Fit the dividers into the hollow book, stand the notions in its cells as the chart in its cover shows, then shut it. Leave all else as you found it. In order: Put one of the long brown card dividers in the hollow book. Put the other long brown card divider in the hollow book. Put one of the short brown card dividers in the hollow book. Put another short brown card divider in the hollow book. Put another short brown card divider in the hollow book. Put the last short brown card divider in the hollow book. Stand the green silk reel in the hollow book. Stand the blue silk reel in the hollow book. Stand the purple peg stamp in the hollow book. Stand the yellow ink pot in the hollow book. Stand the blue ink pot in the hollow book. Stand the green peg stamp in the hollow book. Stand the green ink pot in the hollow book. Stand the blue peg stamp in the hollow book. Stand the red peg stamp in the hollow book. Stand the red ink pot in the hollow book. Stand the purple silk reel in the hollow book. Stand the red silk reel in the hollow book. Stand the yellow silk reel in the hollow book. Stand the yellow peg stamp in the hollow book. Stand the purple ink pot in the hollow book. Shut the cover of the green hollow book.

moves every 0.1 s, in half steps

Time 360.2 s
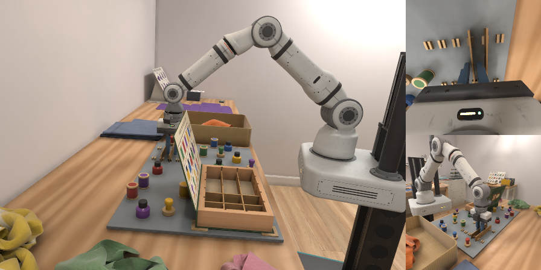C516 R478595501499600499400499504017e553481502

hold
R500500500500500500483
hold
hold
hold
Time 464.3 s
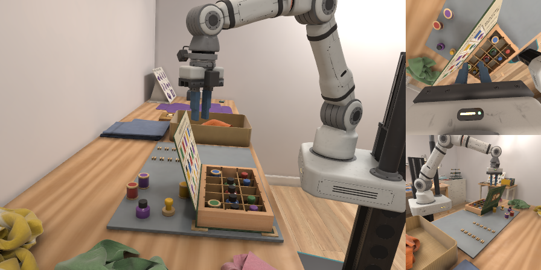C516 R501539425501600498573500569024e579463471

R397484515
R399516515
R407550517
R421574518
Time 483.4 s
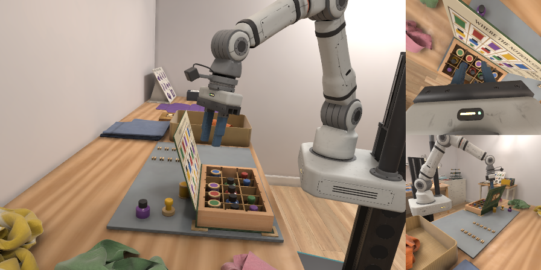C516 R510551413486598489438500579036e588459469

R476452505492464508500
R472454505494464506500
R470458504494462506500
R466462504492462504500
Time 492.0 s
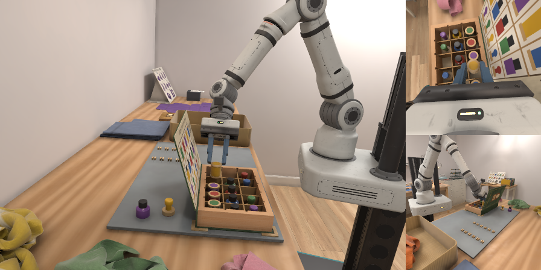C516 R516574433491576435401499514030e580459487

R500502508500532500500
R500510506500520500500
R500518504
R502532500
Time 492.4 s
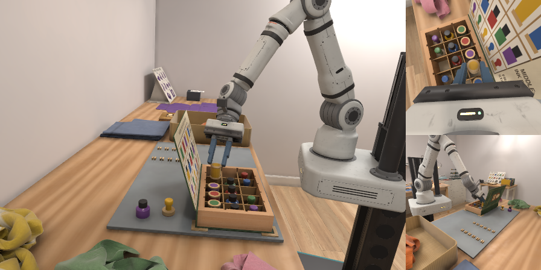C516 R516576435480576438404499529030e582458487

R504542500
R504540500
R502532500
R502520500
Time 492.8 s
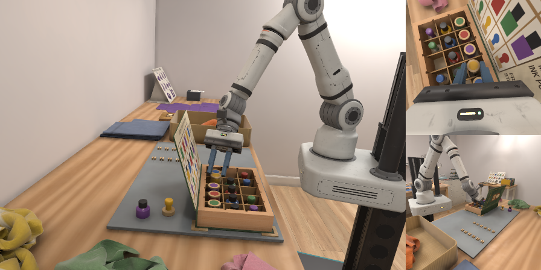C516 R517584435481576438404499529030e576462485

R500512500
hold
hold
hold
R500502500500500500510
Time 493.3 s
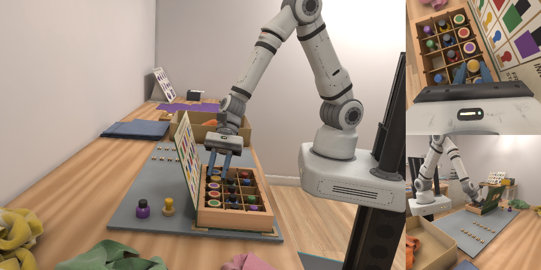C516 R517586435480576437404499529030e575462485

R500502500500500500506
hold
hold
R498488500
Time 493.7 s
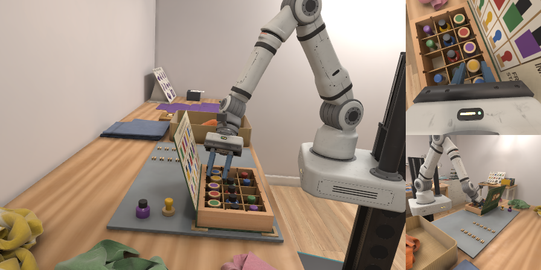C516 R517586435480575437404499529036e575462485

R500466500502498500500
R500438498502492500500
R498412492502482500500
R491398488504474498500
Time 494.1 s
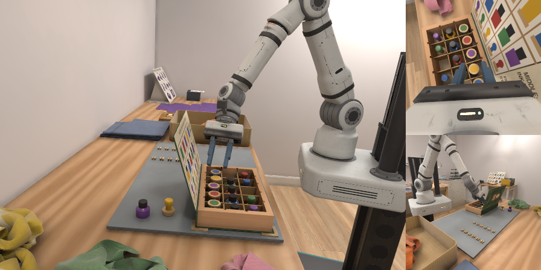C516 R517574434484576437403498522036e583457487

R483394485504472498500
R475396481504472500500
R465400476504470500500
R454406472506470500500
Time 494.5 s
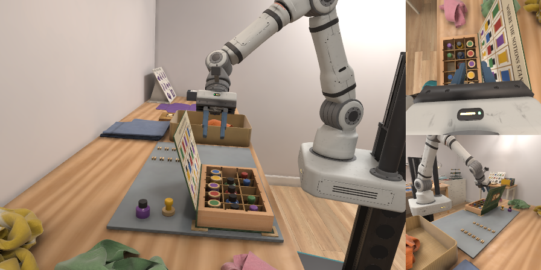C516 R512551430498578438400499501036e588455488

R442416471506468500500
R430428470504466500500
R416442468504464500500
R410470469506464502500
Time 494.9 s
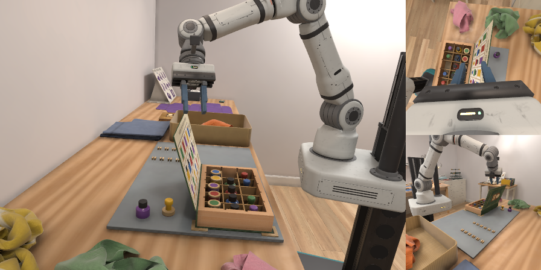C516 R497535424513581443403499476036e575463484

R410500469508462504500
R418534466508462504500
R430566466506462504500
R454588462506462506500
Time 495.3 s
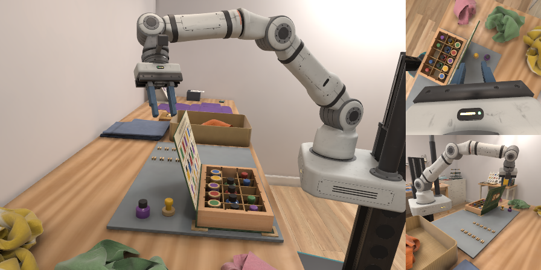C516 R480541417526585455413500450036e553487474

R480600459504464506500
R502602458504464506500
R518602459504464504500
R528600462502466504500
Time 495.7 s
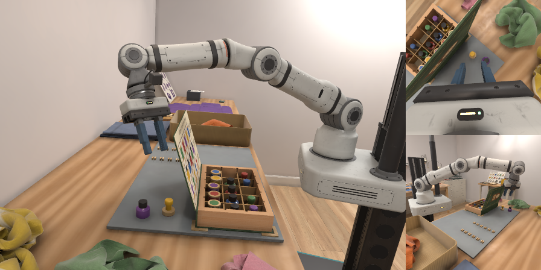C516 R479562408533588466430499429036e545507465

R534596468502468504500
R531578476502474504500
R521556485502480504500
R512532491502488504500
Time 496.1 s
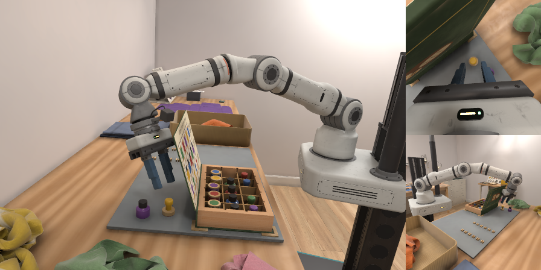C516 R485579403537589475446499416036e546512459

R506514498
hold
hold
hold
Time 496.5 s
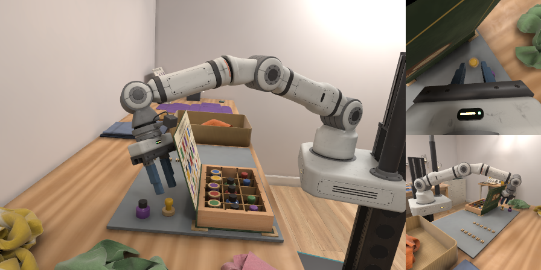C516 R486581403536590476447499415036e546512458

R502508498500500500497
R506516496500500500497
R510526493
R510528493
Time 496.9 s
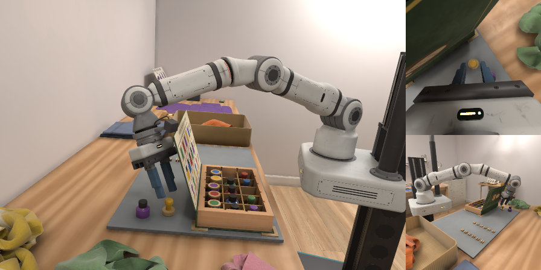C516 R487584402536590476447499415033e546512458

R508524496
R506516498
hold
hold
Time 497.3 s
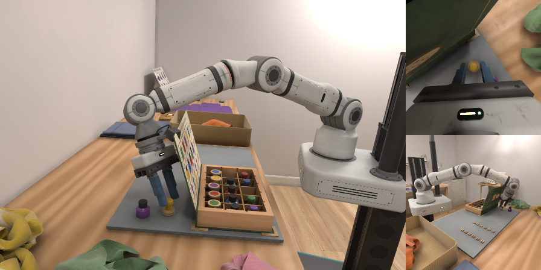C516 R488588401537590476447499415033e547512457

hold
hold
R500500500500500500467
hold
hold
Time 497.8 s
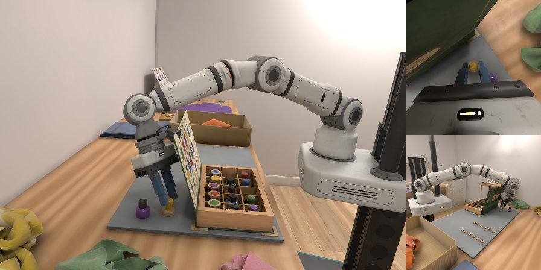C516 R488588401537590476447499415020e547512457

hold
hold
hold
R496488502
R490466507
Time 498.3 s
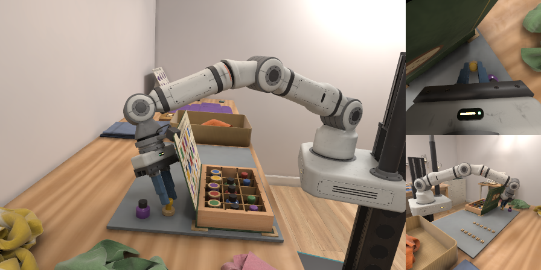C516 R488587401537590476447499415018e547512457

R485450511
R481446515
R482452533
R487464563
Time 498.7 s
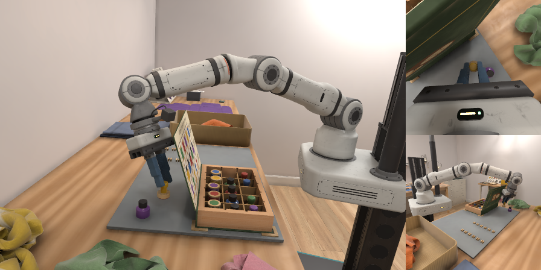C516 R484577405536590477447499415018e546511460

R493476591500498500500
R496486606
R500494610
R506498612
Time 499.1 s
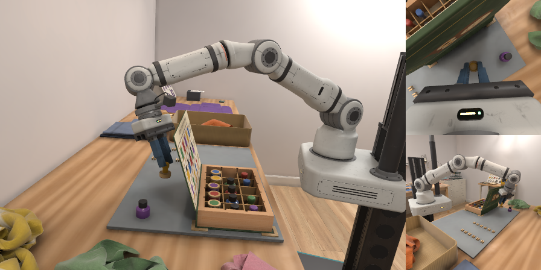C516 R483574427536590476448499415018e547499471

R510498612500500498500
R514500611
R520500611
R532500606
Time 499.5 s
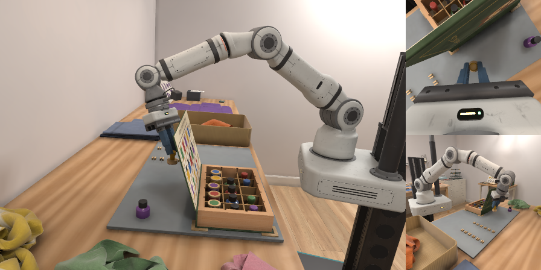C516 R485574451537590476448499415018e549489483

R547498600
R563496589500502500500
R580494566
R598492537
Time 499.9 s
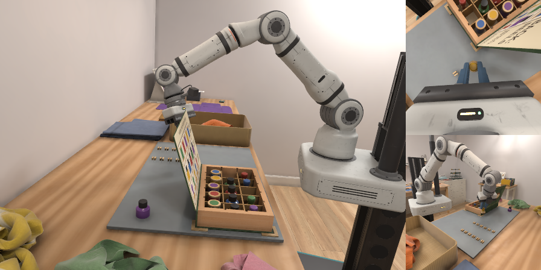C516 R498573470536590475447498416018e558476493

R606492502502500500500
R605492472
R593494447
R582494428
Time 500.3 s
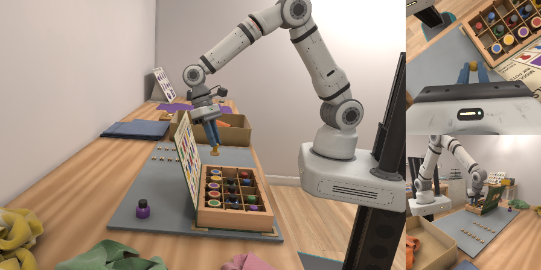C516 R520572466536590476446499416018e572463492

R572496414
R561498407
R549500401
R541500398500498500500
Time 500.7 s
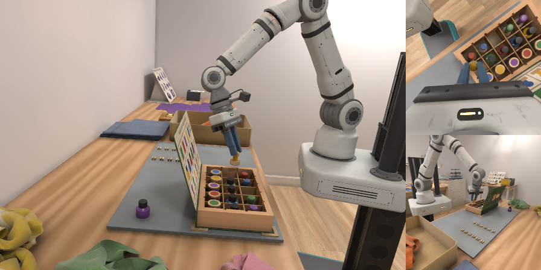C516 R533572446536590476447499415018e580460484

R533504396
R527508398
R520512415
R513514441
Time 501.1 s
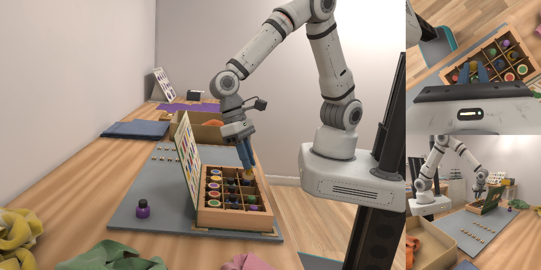C516 R540574425537590477448500415018e581461474

R506512468
hold
hold
hold
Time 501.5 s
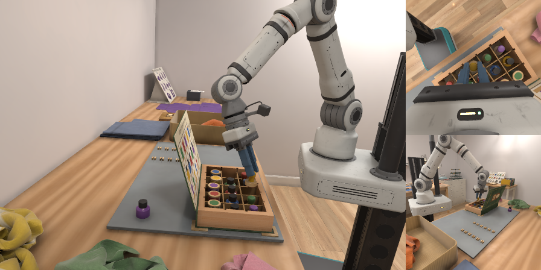C516 R541575421537590476447499415018e581463471

hold
R498512500
R498524502
R498536502
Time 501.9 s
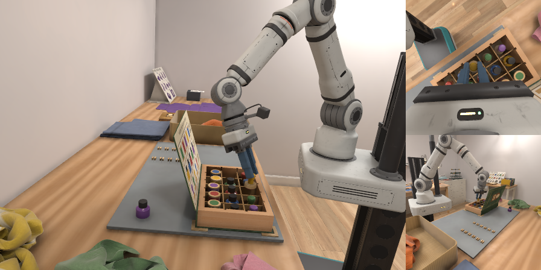C516 R540578421537590477447499415018e579464471

R500542500
R500540500
R500532500
R500522500
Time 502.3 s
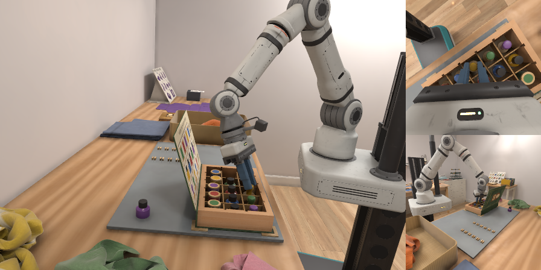C516 R540586421537590476447499415018e576467469

R500512500
hold
hold
R500500500498500500510
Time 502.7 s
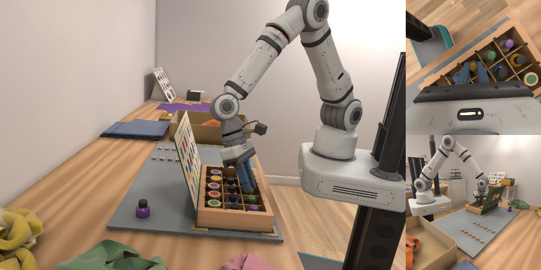C516 R540587421537590476447499415018e575468468

R500500500500500500506
hold
hold
hold
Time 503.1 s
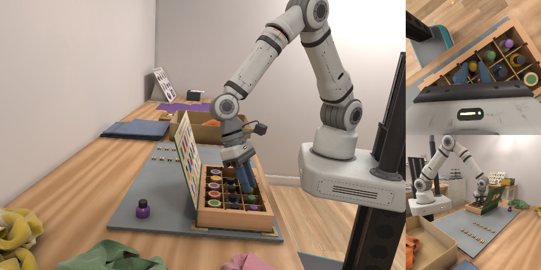C516 R540588421537590476447499415024e575468468

hold
R500496500
R500480500
R498460500
R492438496500506502500
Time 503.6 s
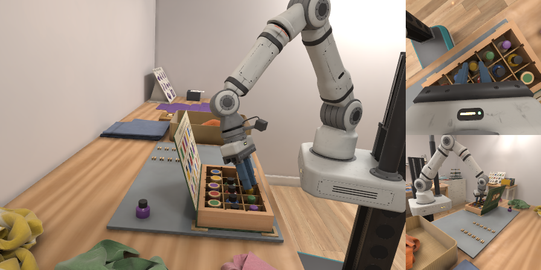C516 R540583421537590476447499415024e577466469

R480422493502512504500
R463414490502514504500
R449412485502514504500
R437416483504516504500
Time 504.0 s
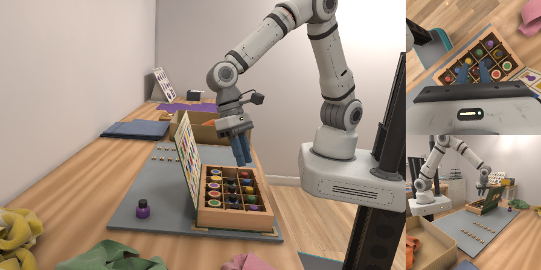C516 R533566419532591474439499420024e582461473

R431420482504516504500
R425424480504514504500
R421430480502514504500
R417436480502514504500
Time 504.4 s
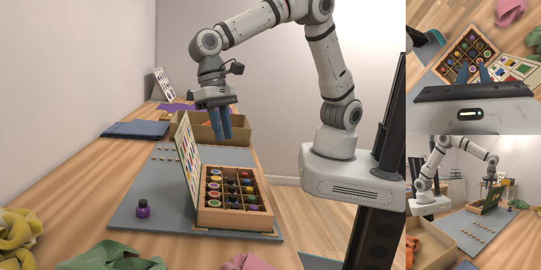C516 R517549415526593474431499428024e579463473

R413440481504514504500
R407448481504516504500
R403460481504518504500
R399480481504520504500
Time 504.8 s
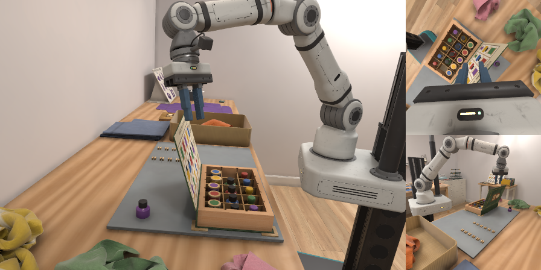C516 R498537411521594474423499436024e568473469

R397506479506522506500
R405540479506526506500
R421568480506526506500
R441588481506526504500
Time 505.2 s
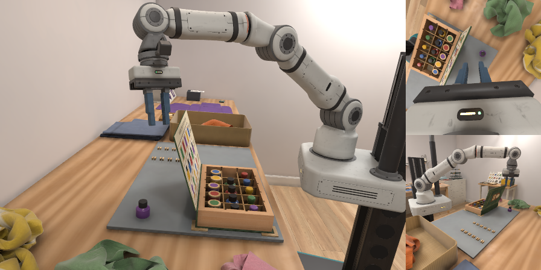C516 R478544407513596476413499451024e554493463

R459598480506524504500
R477602479506520504500
R489602477506518504500
R497598476508518504500
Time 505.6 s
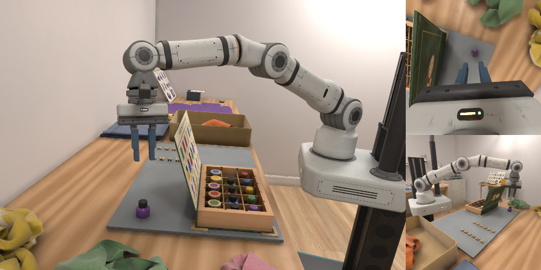C516 R472565402507597479406499465024e550504458

R503590480508518504500
R503568486504516504500
R504546492502512502500
R502522496
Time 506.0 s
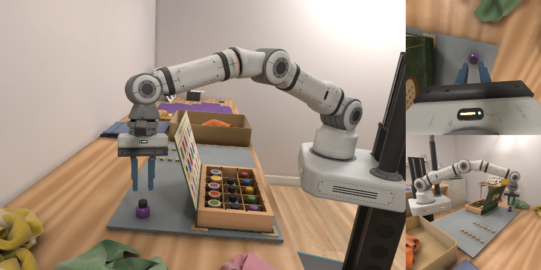C516 R472581399503598482403499476024e550507455

hold
R500498500
hold
R500500500500500500510
R500506498
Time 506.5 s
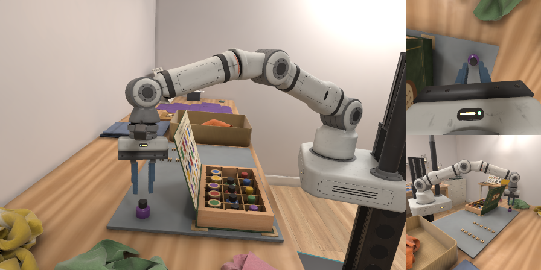C516 R472582399503598482403499477024e550507455

R500516496
R500526494
R502528496
R502524496
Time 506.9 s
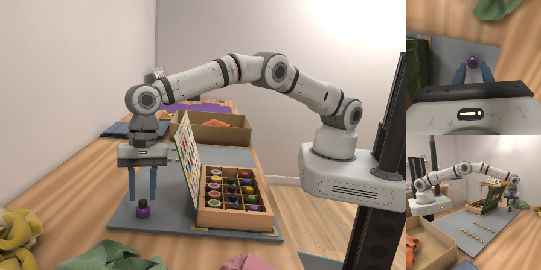C516 R473586398503598482403499477034e549510454

R500514498
R500506498
hold
hold
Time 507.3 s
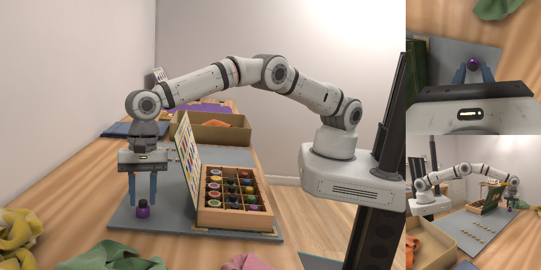C516 R473588397503598482403499477034e549511454

R500500502502500500466
hold
R500500500
hold
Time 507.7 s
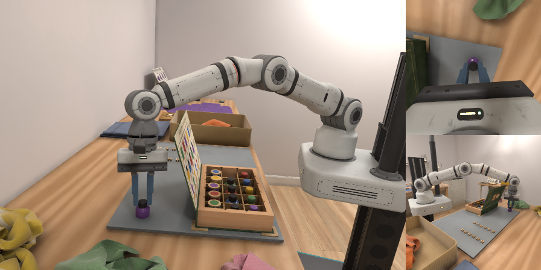C516 R473588397503598483403499477019e549511453

hold
hold
R500488502
R498466506
R499448510
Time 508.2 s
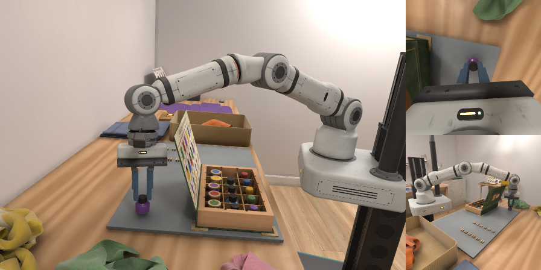C516 R472584398503598483403499477019e549510454

R499442514
R498452532500496500500
R495466562500494500500
R495478588500494500500
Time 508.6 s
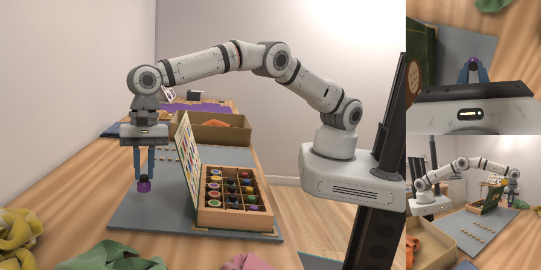C516 R471575408504598483403499474019e551502459

R495486602500494500500
R498492608500494500500
R502496610500494498500
R506498608
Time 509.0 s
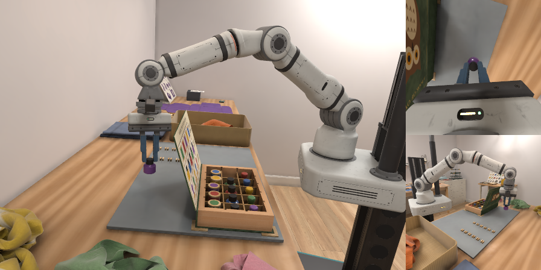C516 R471574431505598482405499470019e552491471

R510500608500496500500
R516500607500494500500
R524500605
R537500600502496500500
